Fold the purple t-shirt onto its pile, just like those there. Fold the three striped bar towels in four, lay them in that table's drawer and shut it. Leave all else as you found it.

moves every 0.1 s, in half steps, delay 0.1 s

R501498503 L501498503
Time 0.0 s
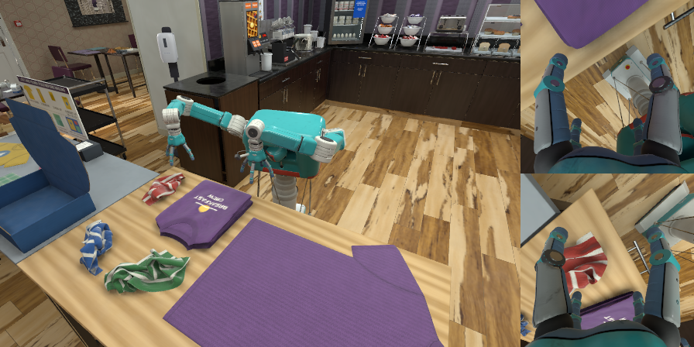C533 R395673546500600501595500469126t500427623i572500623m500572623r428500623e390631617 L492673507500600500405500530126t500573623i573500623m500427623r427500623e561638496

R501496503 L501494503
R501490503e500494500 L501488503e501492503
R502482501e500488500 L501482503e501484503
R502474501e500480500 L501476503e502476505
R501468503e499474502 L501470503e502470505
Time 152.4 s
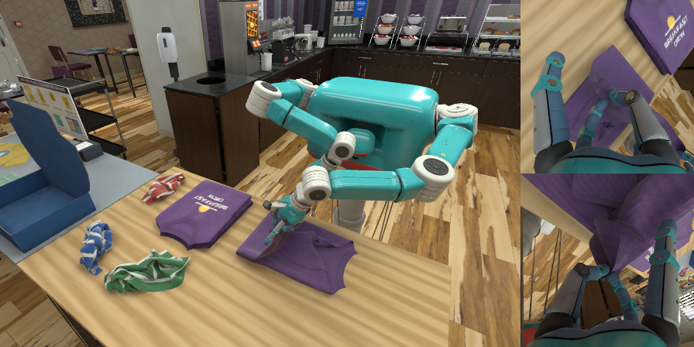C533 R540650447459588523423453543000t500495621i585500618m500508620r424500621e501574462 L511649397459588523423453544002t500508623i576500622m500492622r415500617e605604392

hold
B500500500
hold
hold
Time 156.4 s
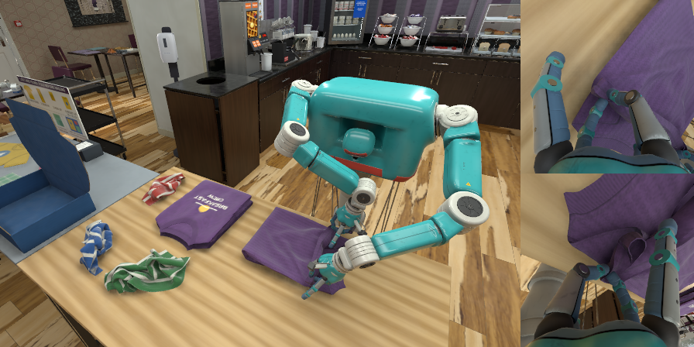C533 R568690431476596514417472548000t500495621i585500618m500508620r424500621e524604452 L539690381454585526426447542002t500508623i576500622m500493622r415500617e631628385

hold
R500498500499500498500t500515489i501500499m500478483r498500499 L503496501499500498500t500480485i502500499m500527479r499500500
R502498499t500502496i504500497m500493494r491500496 L502496499497500495500t500495494i510500495m500510492r495500496
R503496501497500499500t500486501i510500492m500511501r484500491 L502496499495500494500t500511499i516500491m500490500r493500494
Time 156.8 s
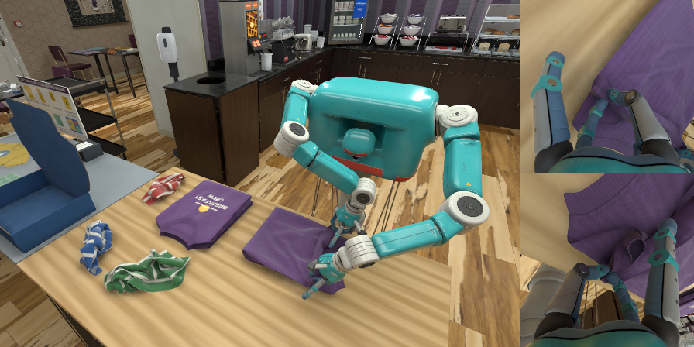C533 R568690430477596514417473548000t500494621i584500618m500507620r422500620e523604452 L539690380456586526425449543003t500509623i579500620m500493622r414500617e631627385

R503496501496500497500t500482502m500517503r487500492 L503496501495500494500t500515500i514500491m500483501
R502498499t500482503i509500493m500519504r489500492 L504496500496500493500t500516501i510500492m500481502
R502498499499500498500t500492502m500511503r492500494 L503496501496500493500t500508501i504500496m500488502
R504498500499498498500i506500495m500504501 L503498501496500493500t500502500i506500495m500496501
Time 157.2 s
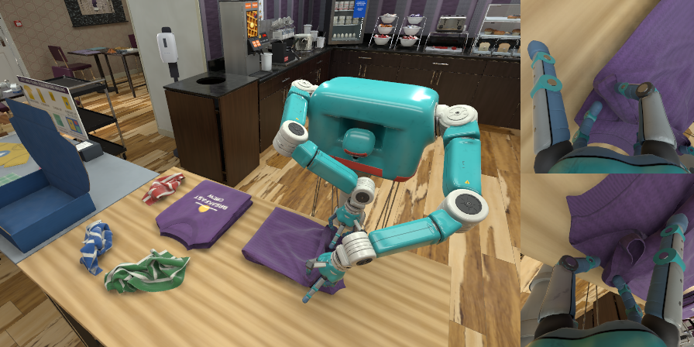C533 R568690430478597512416475548035t500475623i593500611m500524623r406500611e523604452 L540690380460589523423454544035t500525623i591500613m500476623r411500615e629625385

R504496500498500496500t500501500i503500497 L503496501495500494500
R503496501498500496500 L502496499495500494500
Ri501500499 L503496501496500493500
R503498501499500498500 L503498501496500493500i501500499
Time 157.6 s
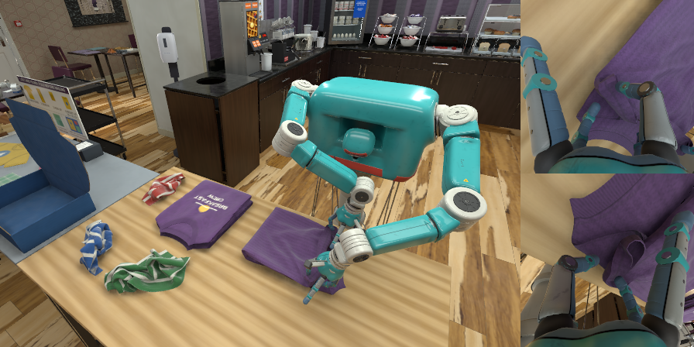C533 R568690430480597511415477548035t500476623i594500611m500524623r404500609e522604453 L540690380465592520421460546035t500524623i596500609m500476623r411500615e628624384

R504498500498500496500 L503498501496500493500
L501496502496500493500
R502498499499500498500 L501496502496500493500
Ri502500498
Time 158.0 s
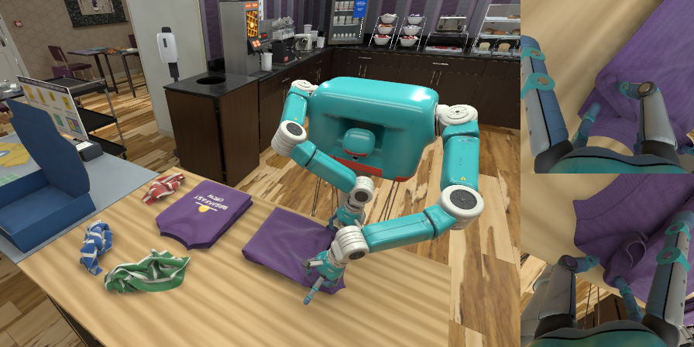C533 R569690430482598510415479548035t500476623i595500610m500524623r404500609e521604453 L540690380470594517419465547035t500524623i596500608m500476623r411500615e625622385

hold
hold
R493492504495500494500t500491500m500508500 L499496503495500496500t500508500m500491500
R487490505490500485500t500490500m500510500 L497494504492500489500t500510500m500490500
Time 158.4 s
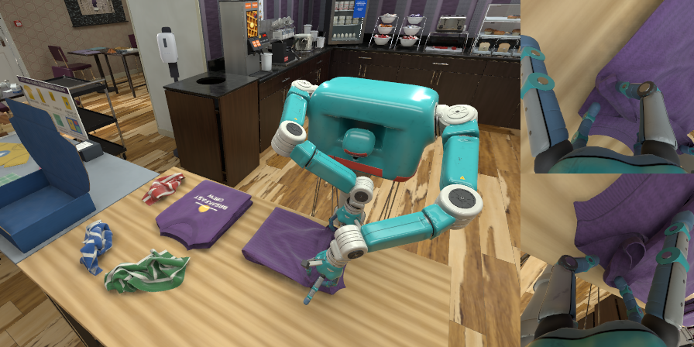C533 R569689430484598509415481549038t500474623i595500610m500526623r404500609e519604453 L541690379472595516418467547038t500526623i596500608m500475623r411500615e625622385

R485488506488500481500 L495492507493500486500m500491500
R487490505490500481500t500496500 L495494507493500486500
R488490504491500482500 L497494504491500487500
R487490505489500483500 L497492504491500487500
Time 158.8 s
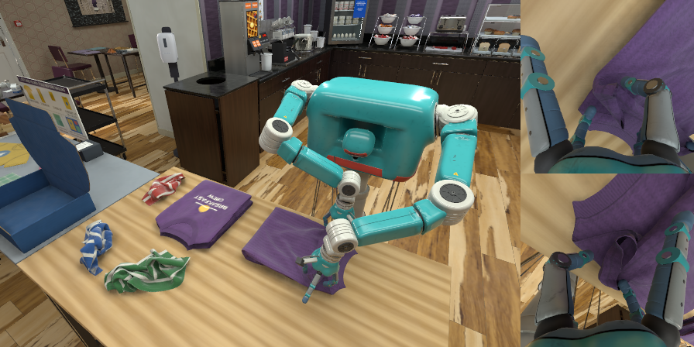C533 R566688430498600501413498550055t500466623i595500610m500534623r404500609e508602457 L540689380482598510415479549055t500534623i596500608m500466623r411500615e619619387

R485488506489500483500 L498494505492500484500
R487488505491500482500 L497494506493502486500
R493492504494500489500
L499496503497500499500
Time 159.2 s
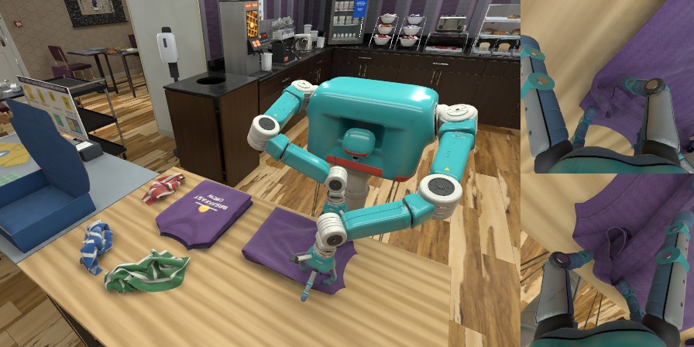C533 R563686431509599495414511549055t500466623i595500610m500534623r404500609e499602461 L539688381491599505414489550055t500534623i596500608m500466623r411500615e613617389

hold
L502496499500500500500
hold
hold
